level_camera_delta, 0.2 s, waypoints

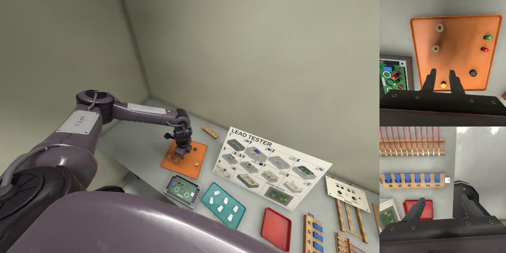R 446 593 -154, 0 100 0, -45 0 -89, 80. L -35 667 339, 0 100 -1, 45 1 89, 29. Base. Head 20 50. Camera 755, 0 77 64, 100 0 0

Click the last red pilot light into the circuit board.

L501501553500500500500 B500500500
